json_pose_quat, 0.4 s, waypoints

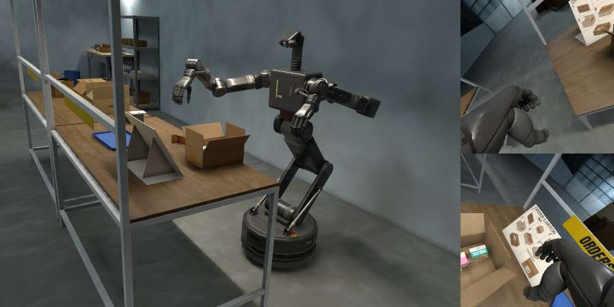R 666 -197 1094, 6 3 -100, 90 42 7, 66, tips 15 6 125, 21 88 125, 4 87 125, -12 88 122, -28 90 109. L 441 435 1045, -1 -2 -100, -99 -13 1, 52, tips 15 -14 124, 21 -80 126, 4 -81 125, -13 -81 121, -27 -83 109. Base. Camera 1749 1498 1491, -61 -72 -32, -77 63 5
{"right": {"position": [0.666, -0.197, 1.094], "rotation": [0.019, 0.537, 0.843, 0.030], "gripper": 0.066, "thumb": [0.015, 0.006, 0.125], "index": [0.021, 0.088, 0.125], "middle": [0.004, 0.087, 0.125], "ring": [-0.012, 0.088, 0.122], "little": [-0.028, 0.090, 0.109]}, "left": {"position": [0.441, 0.435, 1.045], "rotation": [0.012, 0.753, -0.658, 0.005], "gripper": 0.052, "thumb": [0.015, -0.014, 0.124], "index": [0.021, -0.080, 0.126], "middle": [0.004, -0.081, 0.125], "ring": [-0.013, -0.081, 0.121], "little": [-0.027, -0.083, 0.109]}, "base": [0.000, 0.000, 0.000]}

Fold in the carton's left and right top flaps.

{"right": {"position": [0.666, -0.197, 1.086], "rotation": [0.015, 0.537, 0.843, 0.020], "thumb": [0.015, 0.007, 0.125], "index": [0.021, 0.089, 0.125], "middle": [0.004, 0.088, 0.125]}, "left": {"position": [0.479, 0.339, 1.055], "rotation": [0.001, 0.689, -0.725, 0.009], "thumb": [0.015, -0.013, 0.124], "middle": [0.004, -0.080, 0.125], "little": [-0.027, -0.082, 0.109]}, "base": [0.000, 0.000, -0.001]}
